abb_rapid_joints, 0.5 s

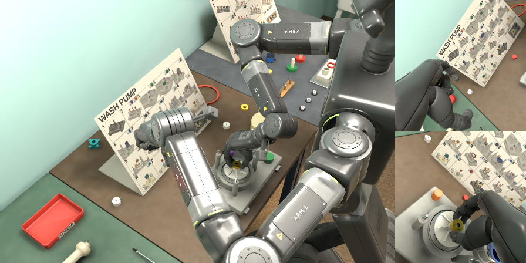R joints 80 0 -115 124 40 -101 133, 270 44 927, 0 0 -100, 100 -6 0, 18, tips 15 28 124, 24 62 126, 6 62 125, -10 43 56, -22 42 51. L joints 82 72 -68 119 91 -67 7, 417 254 1143, 1 0 -100, -77 64 -1, 41, tips 15 -8 117, 15 -85 118, 6 -43 74, -10 -40 66, -21 -39 59. Torso joints 389. Base. Camera 100 855 1927, 24 -65 -72, -94 -35 1
T_ROB_R: MoveAbsJ [80.2,-0.2,-115.0,123.6,40.4,-101.0,133.5], vmax, fine, tool0;
T_ROB_R: g_MoveTo 18.5;
T_ROB_R: Set_thumb [14.6,28.3,124.4];
T_ROB_R: Set_index [24.5,61.8,125.9];
T_ROB_R: Set_middle [6.3,61.8,124.5];
T_ROB_R: Set_ring [-9.9,42.9,55.8];
T_ROB_R: Set_little [-21.9,42.3,50.9];
T_ROB_L: MoveAbsJ [82.2,72.3,-67.6,118.5,90.5,-67.1,7.1], vmax, fine, tool0;
T_ROB_L: g_MoveTo 40.8;
T_ROB_L: Set_thumb [15.4,-8.5,117.5];
T_ROB_L: Set_index [15.0,-85.3,118.2];
T_ROB_L: Set_middle [6.4,-43.4,74.1];
T_ROB_L: Set_ring [-10.0,-40.2,66.1];
T_ROB_L: Set_little [-21.0,-39.3,59.1];
Set_torso [389.0];
Set_base [0.0,0.0,0.0];

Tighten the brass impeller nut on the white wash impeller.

T_ROB_R: MoveAbsJ [74.8,-5.7,-109.0,113.5,53.9,-114.1,154.6], vmax, fine, tool0;
T_ROB_R: g_MoveTo 19.4;
T_ROB_R: Set_thumb [14.5,27.4,124.2];
T_ROB_R: Set_index [24.2,63.4,125.7];
T_ROB_R: Set_middle [6.2,62.9,124.7];
T_ROB_R: Set_ring [-10.0,43.2,55.6];
T_ROB_R: Set_little [-21.5,42.2,50.8];
T_ROB_L: MoveAbsJ [82.2,72.1,-67.7,118.6,90.3,-67.1,7.4], vmax, fine, tool0;
T_ROB_L: g_MoveTo 41.2;
T_ROB_L: Set_thumb [15.4,-8.4,117.4];
T_ROB_L: Set_index [14.8,-85.9,118.0];
T_ROB_L: Set_middle [6.4,-44.1,73.4];
T_ROB_L: Set_little [-20.7,-39.3,59.2];
